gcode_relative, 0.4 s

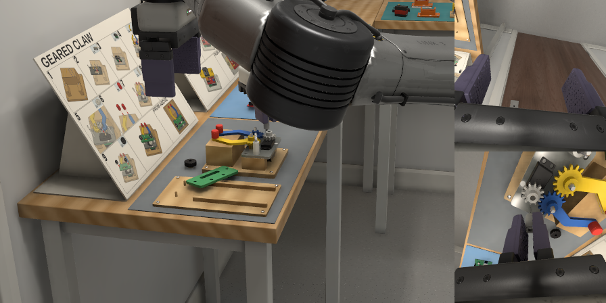R 492 -186 90, 0 0 -100, 77 64 0, 11. L 499 292 315, 0 0 -100, 0 100 0, 94. Camera 148 1203 605, 27 -88 -38, -96 -28 -4

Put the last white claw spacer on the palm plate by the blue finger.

T1 G91 G1 X-0.2 Y0.1 Z-9.5 A0.0 B0.0 C0.0 S6.9
